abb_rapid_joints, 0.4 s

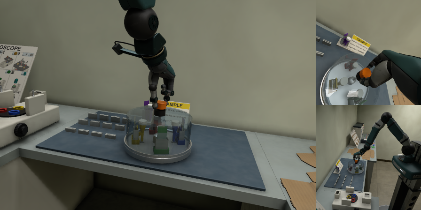R joints 44 42 118 -17 0, 444 -355 150, 0 0 -100, 71 -70 0, 19, tips 15 24 125, 15 71 126, 6 44 70. Torso joints 827. Base. Camera -186 -270 313, 96 -12 -26, -10 -99 7
MoveAbsJ [44.4,41.8,118.4,-17.2,0.2], vmax, fine, tool0;
g_MoveTo 19.2;
Set_thumb [14.8,23.6,125.0];
Set_index [15.0,71.2,125.9];
Set_middle [6.4,44.4,70.0];
Set_torso [827.3];
Set_base [0.0,0.0,0.0];

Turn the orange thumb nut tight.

MoveAbsJ [44.4,41.8,118.4,-17.1,0.2], vmax, fine, tool0;
g_MoveTo 12.7;
Set_thumb [-4.4,29.9,124.5];
Set_index [34.5,64.8,125.3];
Set_middle [6.3,44.4,70.1];
Set_base [-0.1,0.0,0.0];
